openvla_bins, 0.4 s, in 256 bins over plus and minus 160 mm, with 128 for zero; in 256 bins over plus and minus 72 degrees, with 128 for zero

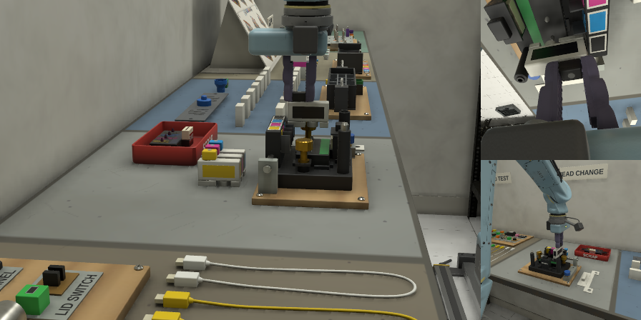R 91 -94 975, 1 96 27, -99 -3 13, 18. Base. Camera 1141, -1 -96 -27

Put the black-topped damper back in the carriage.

128 135 130 128 128 128 0 128 128 128
